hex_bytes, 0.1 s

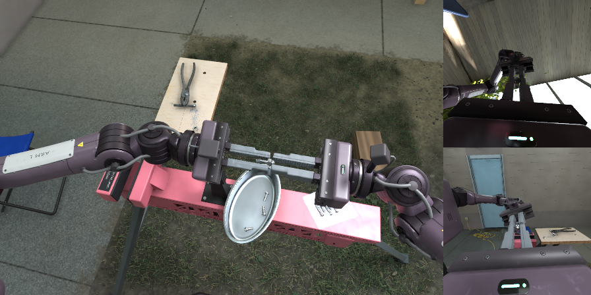R 73 509 249, -97 0 23, 23 -6 97, 12. L 45 509 255, 97 0 -22, 21 -32 92, 12. Camera 878, -5 87 49, 100 6 0

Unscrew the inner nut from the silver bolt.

8047FC8008037F352BFED7FC7FE7F87F5809537FF0
